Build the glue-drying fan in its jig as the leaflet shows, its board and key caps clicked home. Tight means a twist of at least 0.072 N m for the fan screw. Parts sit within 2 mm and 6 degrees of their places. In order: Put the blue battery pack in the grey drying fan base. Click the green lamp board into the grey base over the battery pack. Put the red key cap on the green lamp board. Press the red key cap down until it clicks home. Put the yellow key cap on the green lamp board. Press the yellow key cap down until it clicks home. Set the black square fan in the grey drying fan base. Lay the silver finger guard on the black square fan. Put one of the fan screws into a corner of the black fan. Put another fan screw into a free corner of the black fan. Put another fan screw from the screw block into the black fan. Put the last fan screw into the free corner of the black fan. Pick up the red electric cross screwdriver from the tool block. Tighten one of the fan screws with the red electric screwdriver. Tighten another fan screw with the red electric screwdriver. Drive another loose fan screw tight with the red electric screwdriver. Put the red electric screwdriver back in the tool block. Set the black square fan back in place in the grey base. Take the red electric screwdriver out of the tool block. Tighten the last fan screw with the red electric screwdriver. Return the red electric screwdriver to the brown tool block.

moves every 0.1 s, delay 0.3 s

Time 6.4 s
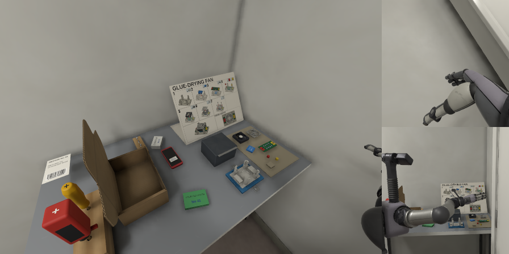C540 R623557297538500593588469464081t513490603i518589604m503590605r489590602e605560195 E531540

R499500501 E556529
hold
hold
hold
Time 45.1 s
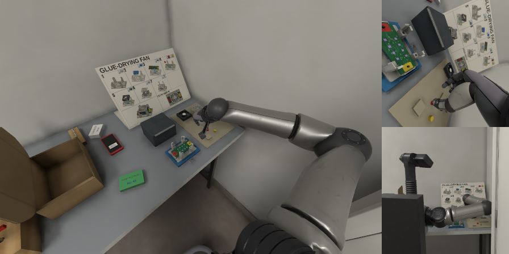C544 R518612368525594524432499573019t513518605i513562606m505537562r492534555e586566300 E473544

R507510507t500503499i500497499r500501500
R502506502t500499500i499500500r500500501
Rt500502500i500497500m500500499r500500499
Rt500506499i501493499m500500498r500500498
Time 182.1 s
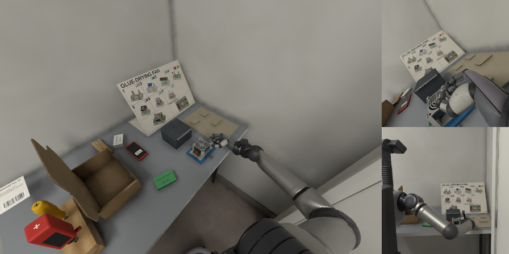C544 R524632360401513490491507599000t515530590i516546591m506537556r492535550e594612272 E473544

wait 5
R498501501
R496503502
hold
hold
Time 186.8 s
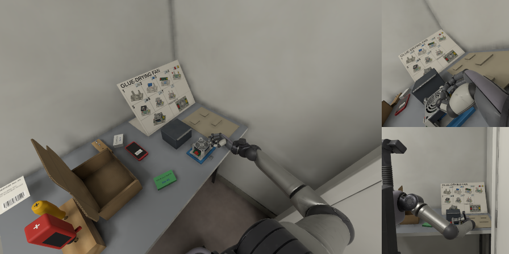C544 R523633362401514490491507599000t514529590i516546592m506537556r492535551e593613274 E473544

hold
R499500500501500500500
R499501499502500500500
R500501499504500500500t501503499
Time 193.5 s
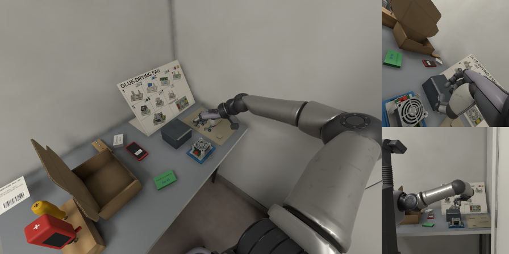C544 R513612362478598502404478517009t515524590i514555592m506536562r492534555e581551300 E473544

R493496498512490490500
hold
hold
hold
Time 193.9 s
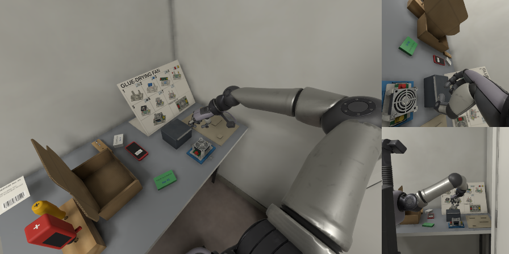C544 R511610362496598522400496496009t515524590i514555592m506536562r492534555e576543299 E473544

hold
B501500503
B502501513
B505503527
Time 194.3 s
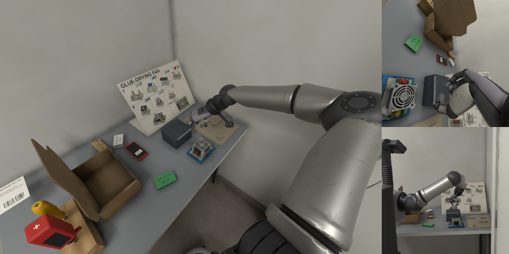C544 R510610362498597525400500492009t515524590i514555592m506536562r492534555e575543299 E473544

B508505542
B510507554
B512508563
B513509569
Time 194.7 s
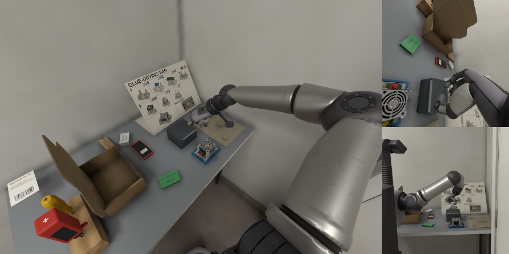C544 R510610362497597526400499492009t515524590i514555592m506536562r492534555e575543300 E473544

B513509572
B513509572
B512508567
B511507558
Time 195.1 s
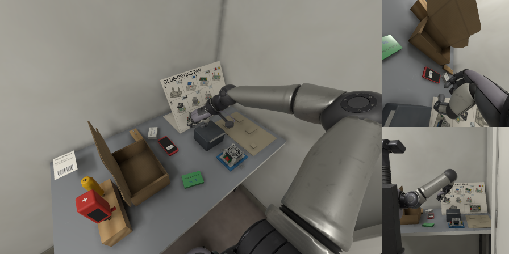C544 R510610362498597525400500492009t515524590i514555592m506536562r492534555e575543299 E473544

B509505548
B506504535
B503502519
hold
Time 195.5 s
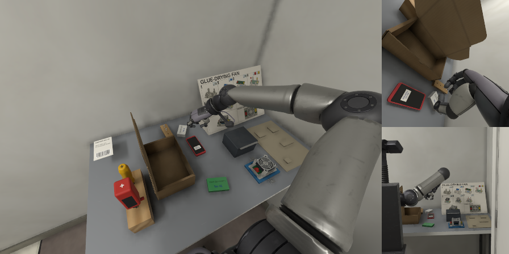C544 R510610362498597525400500492009t515524590i514555592m506536562r492534555e576543299 E473544

hold
hold
hold
hold
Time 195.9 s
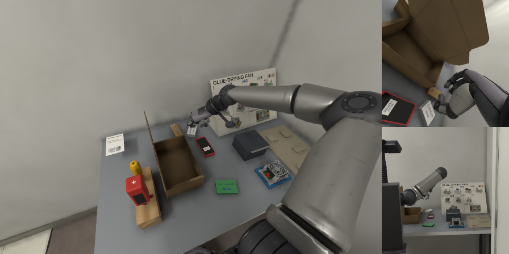C544 R510610362498597525400500492009t515524590i514555592m506536562r492534555e575543299 E473544

Rt500499501i500501501
Rt500495506i499507508
Rt500483513i498519513
Rt501472513i499525511
Rt500474507i500522504
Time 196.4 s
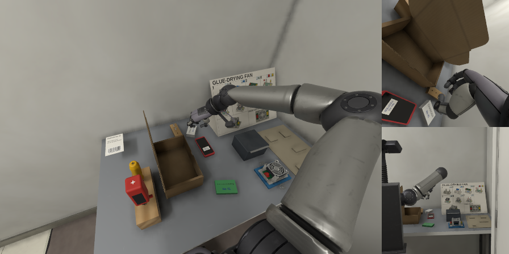C544 R510610362498597525400500492010t515524591i514556593m506536562r492534555e575543299 E473544

Rt498483500i500515499
Rt497492498
Ri500503499
hold
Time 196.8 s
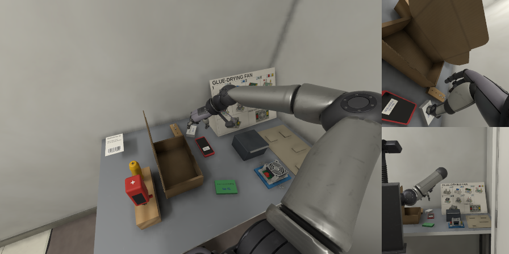C544 R510610362498597525400500492053t515495605i513584605m506536562r492534555e575543299 E473544

R497501502499502500500t500511501i500493502
R492503508498506501500t500516501i500485501
R486507515497512501500i500485501
R480513522495517502500t500511500i500489500
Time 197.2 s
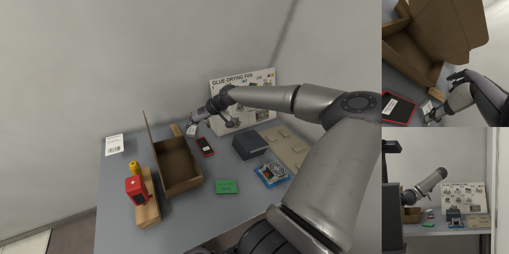C544 R510610362498597525400500493057t513493604i513587604m506536562r492534555e575543299 E473544

R476517526495520502500t500512500i500488500
R474519528494521502500t500513500i500488500
R473519528494521502500t500511500i500489500
R473519528494522502500t500509500i500492500
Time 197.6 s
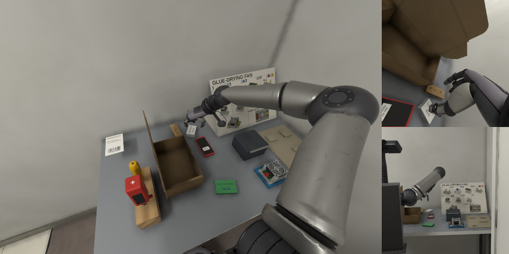C544 R505614369500598520400498510030t513510605i513569606m506536562r492534555e567542305 E473544

R474519529494522503500t500503500i500494500
R474519529494522503500t500504500i500495500
R475519529494522503500t500503499i500495499
R475519528494522502500t500502500i500499500
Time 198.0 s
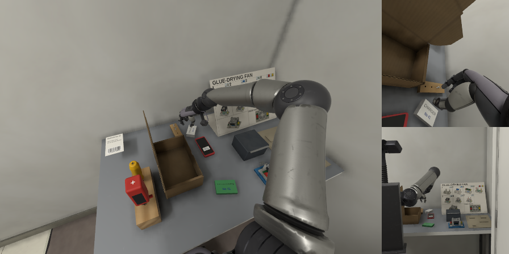C544 R496621378502599512406498534013t513522605i513557606m506536562r492534555e554544312 E473544

R475518527495521502500
R477517524496519502500i500501500
R481517520497516502500
R487518513498511501500
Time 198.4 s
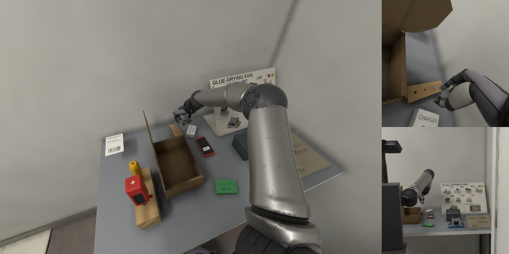C544 R488628388502600504418499557009t513524605i513555605m506536562r492534555e539550317 E473544

R492515507499507501500
R496509503
R499503501500501500500
R500500499
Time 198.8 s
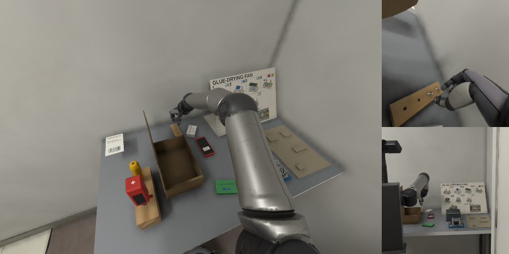C544 R483634393500600500428500569010t513524605i513555605m506536562r492534555e530557319 E473544

hold
hold
hold
hold
hold
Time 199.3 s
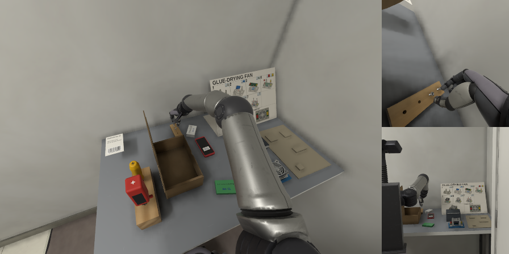C544 R482635394500600500428500570010t513524605i513555605m506536562r492534555e529558319 E473544

R500498498
hold
hold
hold
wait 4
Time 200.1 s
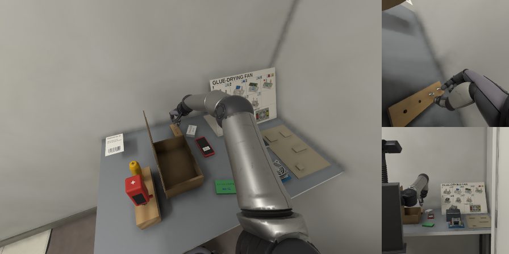C544 R482635394500600500428500570010t513524605i513555605m506536562r492534555e529558319 E473544

hold
R498505499
R497511499
R496515499
R497515499
R498512499
R499508499
R499505499
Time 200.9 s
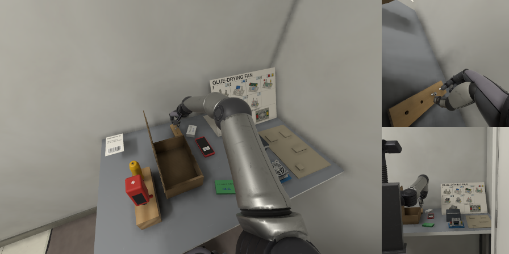C544 R482638394500600500428501570010t513524605i513555605m506536562r492534555e528561320 E473544

hold
hold
hold
Rt500505499i500497500
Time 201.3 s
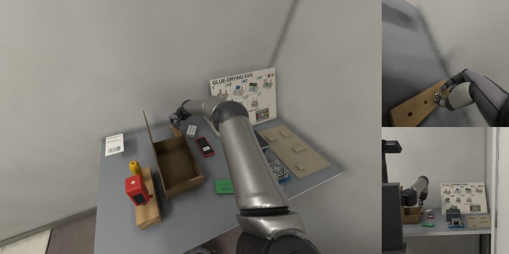C544 R481642394500600500428501570010t513524605i513555605m506536562r492534555e528563320 E473544

R500498498t500506499i500496500
Rt500506500i500496500
Ri501496500
Rt500503500i501496500
Rt500505500i501496500
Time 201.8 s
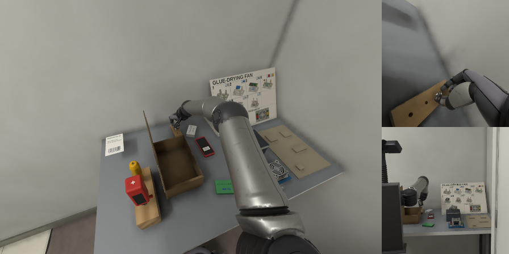C544 R481642394500600500428500570003t513529604i513551605m506536562r492534555e528562320 E473544

Rt500502499i500499499
Rm500500499
Rr500500499
hold
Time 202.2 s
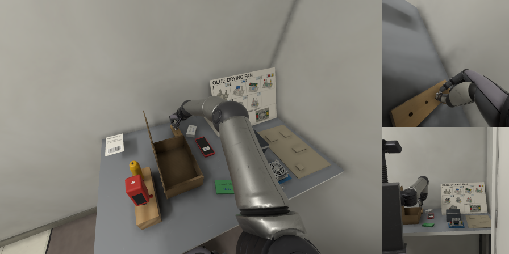C544 R481642394500600500428500570000t513531605i514549606m506536562r492534555e528562320 E473544

Rt500501500m500500499
Rr500500499
hold
Ri500499500
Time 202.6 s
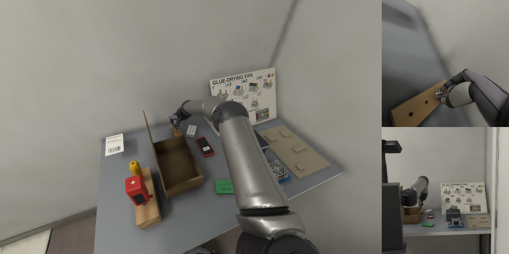C544 R481642394500600500428500570000t513530604i513550605m506537561r492534554e528562320 E473544

hold
R499498499
R499496499
R500493499
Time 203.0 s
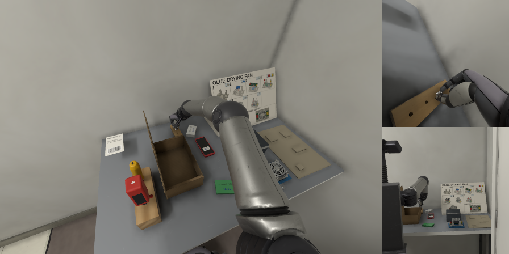C544 R481642394500600500428500570000t513530604i513550605m506537561r492534554e528562320 E473544

R500490499
R499489498
R498490498
R496492497
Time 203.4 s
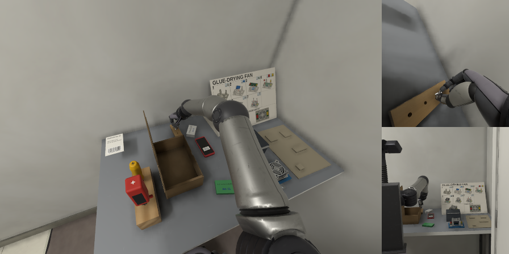C544 R481640394500600500428500570000t513530604i513550605m506537561r492534554e528561320 E473544

R494494497
R494496497
hold
R498499498
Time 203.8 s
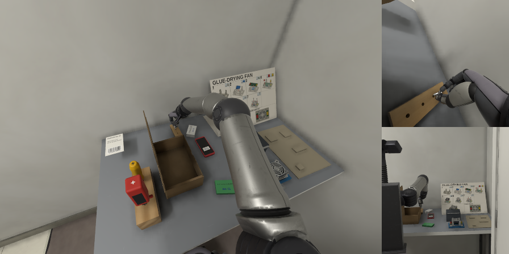C544 R480637393500600500428500570000t513530604i513550605m506537561r492534554e528559320 E473544

hold
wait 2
R500484499
R500467499
R499450499
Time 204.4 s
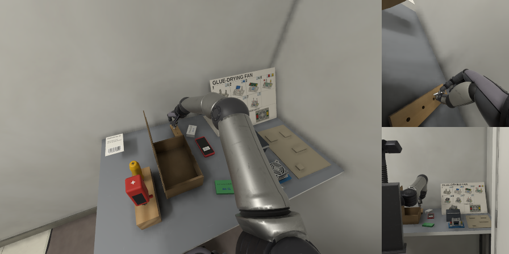C544 R479637393500600500428500570000t513530604i513550605m506537561r492534554e527559319 E473544

R500440498
R500435498
R500434498
R499436498500500500500
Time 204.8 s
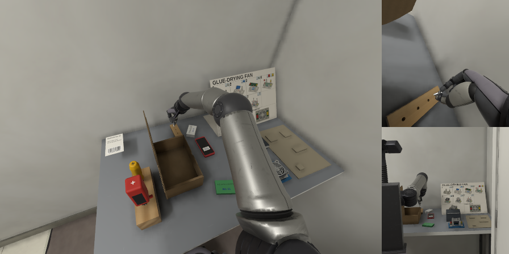C544 R479626393500600500428500570000t513530604i513550605m506537561r492534554e528551317 E473544

R499440499
R500449499
R500460499
R499475498
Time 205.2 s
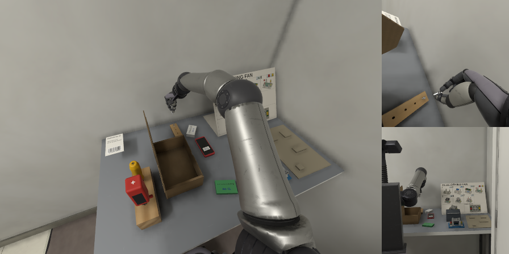C544 R479605393500600500428500570000t513530604i513550605m506537561r492534554e528542312 E473544

hold
hold
hold
R500499499
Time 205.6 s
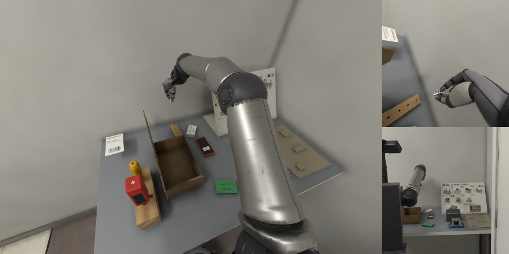C544 R479592393500600500428500570000t513530604i513550605m506537561r492534554e528540311 E473544

hold
B500500496
B500500482
B500500464
B500500449
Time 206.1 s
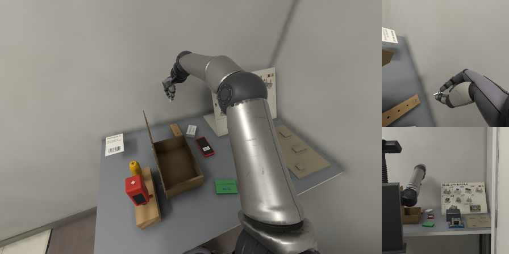C544 R479592393500600500428500570000t513530604i513550605m506537561r492534554e528540311 E473544

B500500442
B500500443
B499500451
B499500465
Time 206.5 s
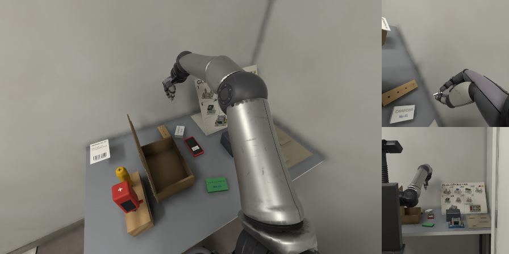C544 R480592393500600500428500570000t513530604i513550605m506537561r492534554e528540311 E473544

B500500484
hold
hold
hold
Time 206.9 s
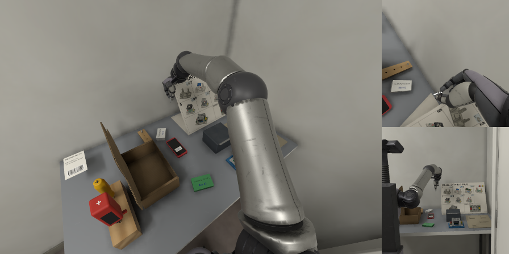C544 R479592393500600500428500570000t513530604i513550605m506537561r492534554e527540311 E473544

hold
R511498493500495500500
R523500488499490499500
R539506481499484499500
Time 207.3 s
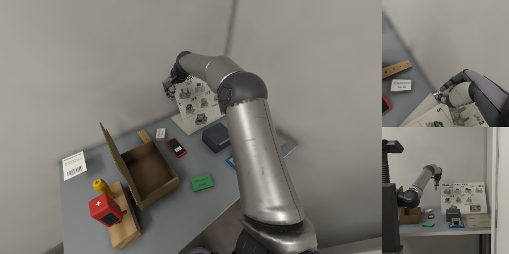C544 R479592393500600500428500570000t513530604i513550605m506537561r492534554e528540311 E473544

R549514476499479499500
R555520473499476499500
R557523471498474499500
R558524471498474498500
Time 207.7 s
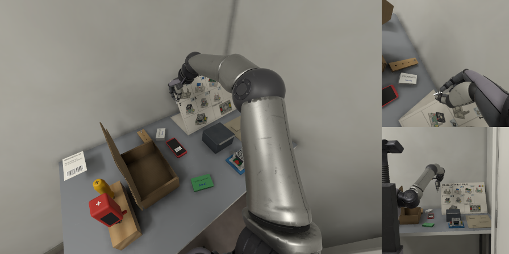C544 R491594388501600499418502558000t513530604i513550605m506537561r492534554e539537310 E473544

R557524471498474498500
R558524471498474498500
R558524471498474498500
R559524472498475498500
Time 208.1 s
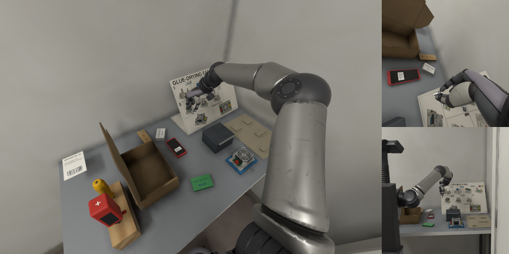C544 R510602379503600498405504531000t513530604i513550605m506537561r492534554e558541308 E473544

R559524472498475498500
R559524472498475498500
R559524471498474498500
R559524472498474498500
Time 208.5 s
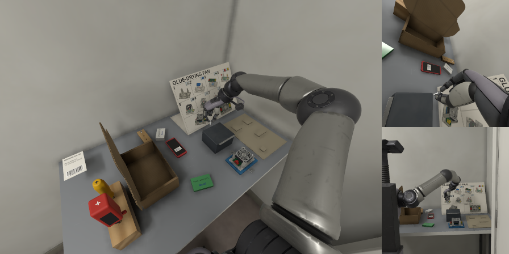C544 R530611370505600498400505501000t513530604i513550605m506537561r492534554e571547305 E473544

R558524472497475498500
R553523474497477497500
R546521478498480497500
R533520484499486498500
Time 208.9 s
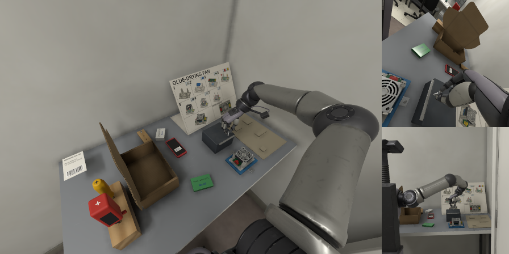C544 R550619361507600498404506471000t513530604i513550605m506537561r492534554e580554301 E473544

R519518490499492499500
R509513495
hold
hold
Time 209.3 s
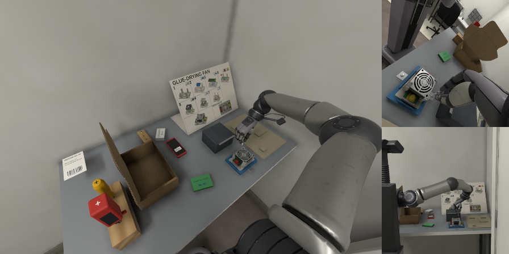C544 R562627355509600498412507454000t513530604i513550605m506537561r492534554e584558300 E473544

hold
hold
hold
hold
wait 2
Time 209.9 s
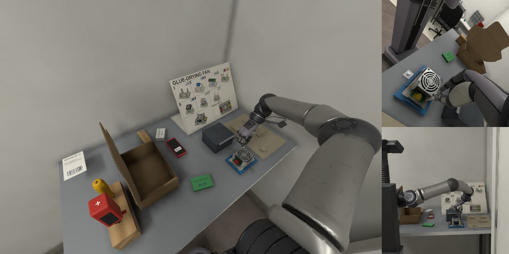C544 R564629354510600498412507453000t513530604i513550605m506537561r492534554e584559300 E473544

hold
R500500499
R501501499
hold
R500501499
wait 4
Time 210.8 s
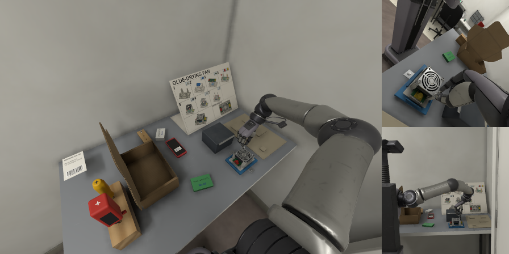C544 R564629354510600498412507453000t513530604i513550605m506537561r492534554e584559300 E473544

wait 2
R499500500
R498501500
R498502500
R498502499
R499501499
hold
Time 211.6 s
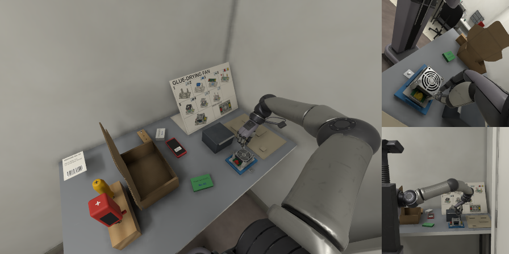C544 R564630355510600498412507453000t513530604i513550605m506537561r492534554e584559301 E473544

hold
hold
hold
hold
